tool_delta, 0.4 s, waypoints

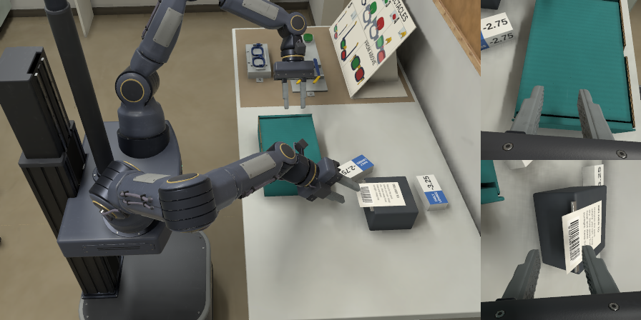R 264 937 766, 82 57 4, 57 -82 3, 44. L 151 897 1060, 4 71 -71, -100 0 -6, 36. Base. Camera 1025, 0 73 68, 100 1 0

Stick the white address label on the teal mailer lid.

R500514520500499501500 L500500500500500500500 B500500500
